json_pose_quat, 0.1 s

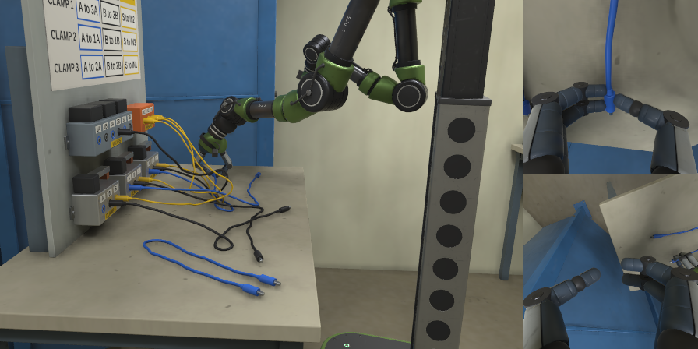R 400 -311 222, 34 2 -94, -3 100 1, 26, tips 0 -22 130, 12 21 130, -12 21 131. L 606 -11 22, 8 -18 -98, 91 40 0, 7, tips 0 12 127, 12 -13 129, -12 -12 130. Base. Camera 0 1348 405, 30 -92 -25, -95 -31 1
{"right": {"position": [0.400, -0.311, 0.222], "rotation": [0.171, -0.014, 0.985, 0.010], "gripper": 0.026, "thumb": [0.000, -0.022, 0.130], "index": [0.012, 0.021, 0.130], "middle": [-0.012, 0.021, 0.131]}, "left": {"position": [0.606, -0.011, 0.022], "rotation": [0.082, 0.543, 0.834, -0.054], "gripper": 0.007, "thumb": [0.000, 0.012, 0.127], "index": [0.012, -0.013, 0.129], "middle": [-0.012, -0.012, 0.130]}, "base": [0.000, 0.000, 0.000]}

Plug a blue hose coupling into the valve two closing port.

{"right": {"gripper": 0.025, "middle": [-0.012, 0.021, 0.130]}, "left": {"position": [0.593, -0.043, 0.048], "rotation": [0.082, 0.563, 0.820, -0.058], "gripper": 0.000, "thumb": [0.000, 0.006, 0.124], "index": [0.012, -0.008, 0.127], "middle": [-0.012, -0.007, 0.128]}}
